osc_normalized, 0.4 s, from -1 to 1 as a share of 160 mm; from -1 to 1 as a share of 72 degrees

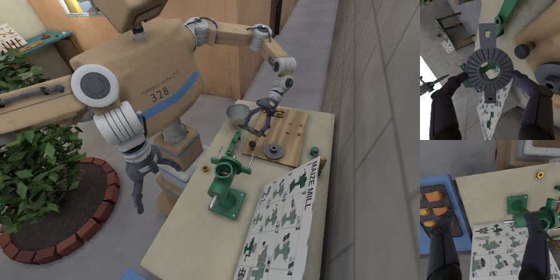R 329 -319 299, 0 0 -100, 0 100 0, 126, tips 0 -74 146, 0 74 147. L 378 144 144, -17 -85 -50, 45 39 -80, 80, tips 0 48 146, 0 -49 146. Base. Camera 656 -426 754, -49 50 -72, 81 58 -14

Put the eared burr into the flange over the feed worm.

[0.000, 0.000, 0.000, 0.000, 0.000, 0.000, -1.00, 0.000, 0.000, 0.000, 0.000, 0.000, 0.000, -0.006, -0.248, 0.055, -0.150, 0.112, 0.135, -0.04, 0.000, 0.000, 0.000, 0.000, 0.000, 0.000, 0.000, 0.000, 0.000]
